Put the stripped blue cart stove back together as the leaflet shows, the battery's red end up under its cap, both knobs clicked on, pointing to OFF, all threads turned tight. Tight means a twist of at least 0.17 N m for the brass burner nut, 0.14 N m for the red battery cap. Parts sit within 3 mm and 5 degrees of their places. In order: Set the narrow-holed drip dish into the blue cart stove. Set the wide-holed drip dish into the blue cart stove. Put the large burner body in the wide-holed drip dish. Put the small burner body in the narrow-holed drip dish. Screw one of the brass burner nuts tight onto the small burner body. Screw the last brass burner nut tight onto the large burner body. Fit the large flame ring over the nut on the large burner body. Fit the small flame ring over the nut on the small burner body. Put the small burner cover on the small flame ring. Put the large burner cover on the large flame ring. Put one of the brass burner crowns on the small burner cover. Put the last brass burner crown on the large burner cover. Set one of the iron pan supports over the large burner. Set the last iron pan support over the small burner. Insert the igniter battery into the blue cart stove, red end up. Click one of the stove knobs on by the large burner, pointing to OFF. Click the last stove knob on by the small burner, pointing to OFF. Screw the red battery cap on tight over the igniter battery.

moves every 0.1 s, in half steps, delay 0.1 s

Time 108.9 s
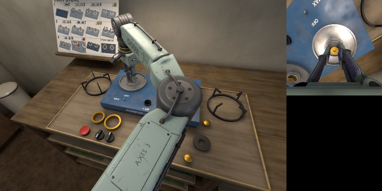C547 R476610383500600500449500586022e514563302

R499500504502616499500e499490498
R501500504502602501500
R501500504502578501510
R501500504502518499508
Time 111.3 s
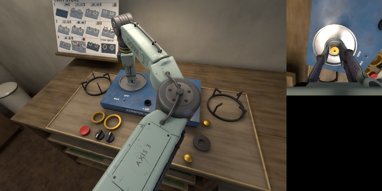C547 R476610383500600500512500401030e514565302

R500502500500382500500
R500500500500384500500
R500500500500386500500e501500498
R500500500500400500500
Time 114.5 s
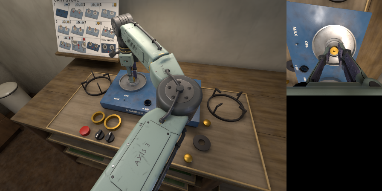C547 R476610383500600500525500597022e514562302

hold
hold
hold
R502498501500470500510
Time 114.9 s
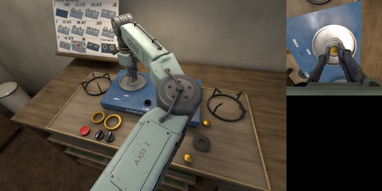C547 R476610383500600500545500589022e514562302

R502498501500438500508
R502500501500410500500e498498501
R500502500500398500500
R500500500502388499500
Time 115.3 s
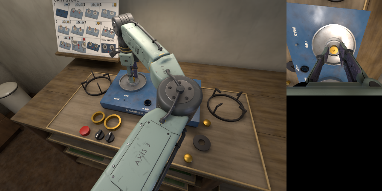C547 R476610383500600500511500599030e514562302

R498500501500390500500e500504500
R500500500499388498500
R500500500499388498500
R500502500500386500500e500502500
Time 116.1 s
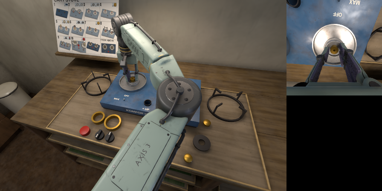C547 R476610383500600500400500509030e514564302

R500500500500426500483
R500500500500482500500
R500500500500542500500e501494498
R500500500500584500500
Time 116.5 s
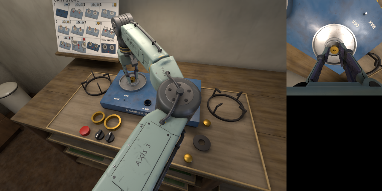C547 R476610383500600500408500462026e514565302

R500500500500602500500
R500500500500610500500e500494500
R500500500500610500500
R500500500500610500500
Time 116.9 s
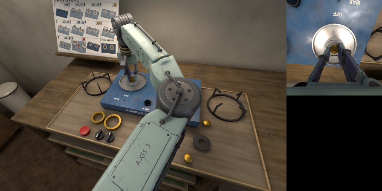C547 R476610383500600500404500528022e514564302

R500500500500612500500e501496498
R498500501500612500500
R498500501500614500500e498492501
R498500501500610500500
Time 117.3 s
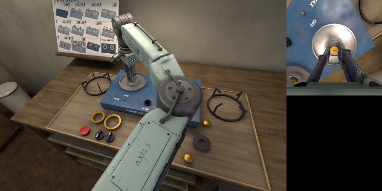C547 R476610383500600500453500588022e514563302

R499500502500608500500
R499500502500598500500e498494501
R499500502500576500510
R499500502502520499508
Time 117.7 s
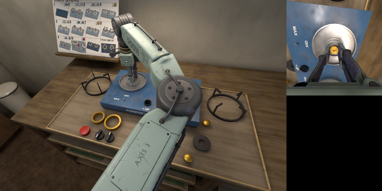C547 R476610383500600499525501597022e514562302

R499500502502468499500
R500500500500450500500
R500500500500458500500
R500500500500464500500e500498500
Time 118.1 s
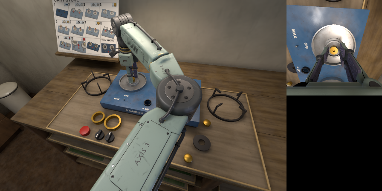C547 R476610383500600500519500598032e514562302

R500500500500464500500
R502500499500466500500
R500500500500462500500
R500500500500438500500e500498500
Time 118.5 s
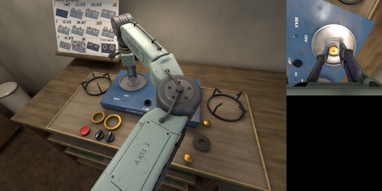C547 R476610383500600500494500600031e514563302

R500500500500412500500
R502500499500398500500
R500500500500396500500e499502502
R500500500500394500500
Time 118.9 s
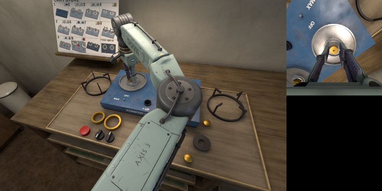C547 R476610383500600500442500582031e514563302

R500500500500396500500
R500500500499398498500e497500503
R498500501499396498500
R498500501500396500500e501498498
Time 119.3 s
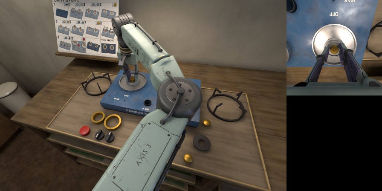C547 R476610383500600500402500520031e514564302

R500500500500396500500
R502500501500396500500
R500500500500394500500e501502498
R500500500500396500500
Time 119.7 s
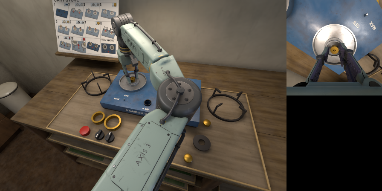C547 R476610383500600500414500448031e514564302

R500500500500400500500
R500500500500408500500e500500500
R500502500500430500483
R500500500500480500500
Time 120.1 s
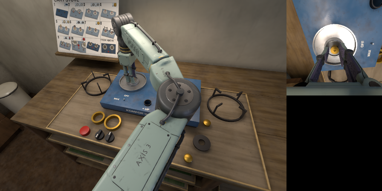C547 R476610383500600500469500405031e514565302

R500500500500530500500
R501500502502564499500
R499500502502580499500e500494500
R501500502500588500500
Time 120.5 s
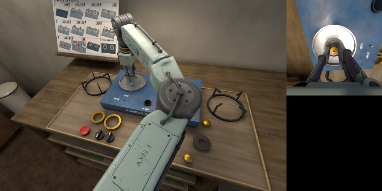C547 R476610383500600500461500408023e514565302

R500500500500584500500
R499500502500562500500
R499500502500540500500
R499500502501528502500e500494500
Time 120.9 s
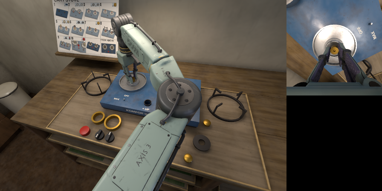C547 R476610383501600500419500441023e514565302

R499500502502524501500
R499500504502524499500
R500500500500498500500
hold
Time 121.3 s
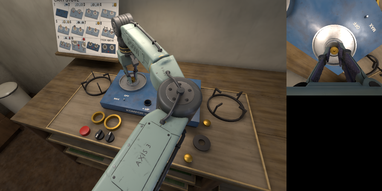C547 R476610383500600500410500456022e514564302

hold
hold
hold
R498500501500512500500
R498500501502522499500
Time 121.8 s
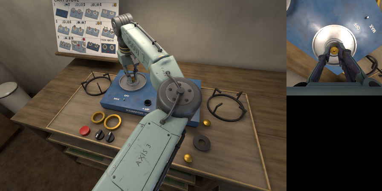C547 R476610383500600500412500452022e514564302

R500500500502520501500
R501500502501510502500
hold
hold
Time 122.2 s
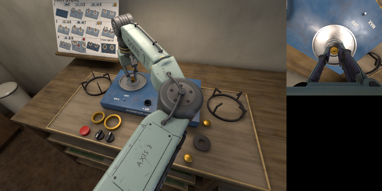C547 R476610382500600500408500461022e514565302

R500500500500500500500
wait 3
R500500500500500500511
hold
hold
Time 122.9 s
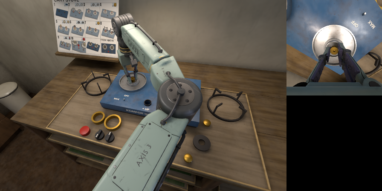C547 R476610382500600500408500461023e514564302

hold
hold
R500492500
R500480500500500500540
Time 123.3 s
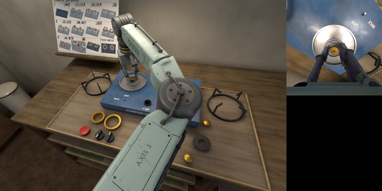C547 R476610382500600500408500461034e514564302

R499470498500490500540
R499470496500476500540
R495476489500466500540
R492482481500464500540
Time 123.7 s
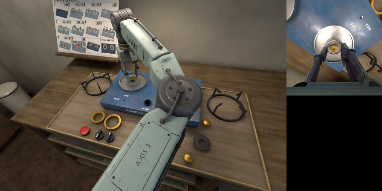C547 R476605382500600500411500454044e514562302

R490490476500462500537
R488496474500462500500e515494487
R487502472500460500500
R489502472500460500500
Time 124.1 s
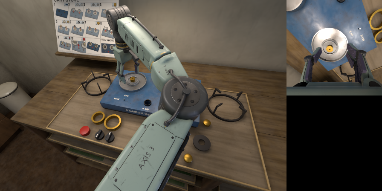C547 R474603378500600500427500432079e516562300

R489506472500460500500
R489506472500462500500
R487504472500462500500e513488488
R487504472498462501500e514476483
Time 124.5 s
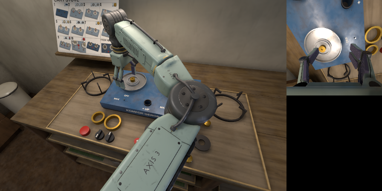C547 R472604372500600501449501414089e520563297

R489504472498462501500e512482486
R489506472498462501500e513500488
R488504474500460500500e512506490
R488504474500460500500e508506493
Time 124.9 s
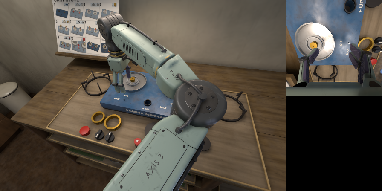C547 R469605366500600500474500403089e522560295

R487506472500462500500e508506493
R489506472500462500500e512508490
R489504472500462500500e512510490
R487504472498460501500e508508493
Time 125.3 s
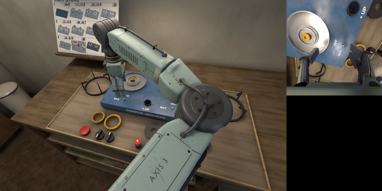C547 R467606360500600501502501400089e525561293

R487506472498460501500e510506491
R489504472500462500500
R489504472500462500500
R488504474500462500500
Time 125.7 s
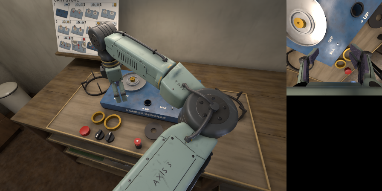C547 R465607355500600501530501405089e527563291

R488506474498462501500e505498494
R487506472498462501500e509480487
R489504472500462500500e507476488
R489504472500460500500e507490489
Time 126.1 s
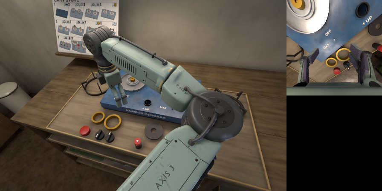C547 R462608349500600500555500417089e528562289

R490506474500462500500e506506494
R488506474500462500500e505510496
R487504472500462500500e505510496
R487504472498462501500e505510496
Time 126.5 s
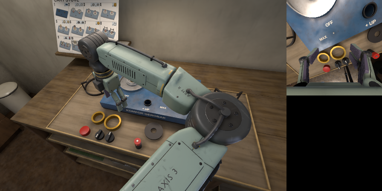C547 R460609343500600501576500435089e530562287

R489506472498462501500e506506494
R490508474500460500500
R490510474500460500500
R489514476500462500500
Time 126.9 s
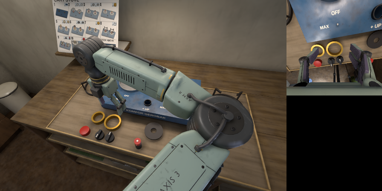C547 R458610338500600500591500459089e531563286

R490520480500462500500
R493524483500462500500
R496528489498462501500
R498528492500462500500e500516500
